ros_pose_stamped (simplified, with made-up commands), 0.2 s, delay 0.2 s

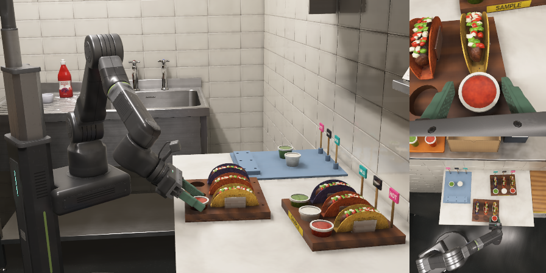R 49 -694 41, 62 -46 -63, -60 -80 0, 67. Base. Camera -702 -1663 561, 60 75 -27, 78 -63 -2
pose: {position: {x: 0.0491, y: -0.6938, z: 0.0410}, orientation: {x: 0.857, y: -0.282, z: 0.409, w: 0.136}}
gripper: {position: 0.0674}
base: {forward: 0.0000, left: 0.0000, turn_left: 0.000}

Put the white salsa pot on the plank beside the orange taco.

pose: {position: {x: 0.0641, y: -0.6964, z: 0.0847}, orientation: {x: 0.857, y: -0.282, z: 0.408, w: 0.137}}
